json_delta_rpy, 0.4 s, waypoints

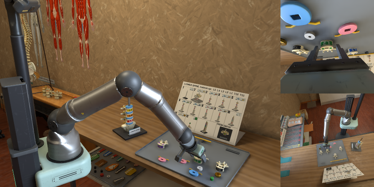R 619 -267 32, 60 14 -79, -23 97 0, 60. Base. Camera -198 -1058 754, 49 81 -33, 85 -52 -1

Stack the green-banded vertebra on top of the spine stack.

{"arm": {"position": {"x": -0.1, "y": 0.1, "z": -7.6}, "rotation": {"roll": -0.1, "pitch": -0.1, "yaw": -0.1}}, "base": {"forward": 0.1, "left": -0.1, "turn_left": 0.0}}
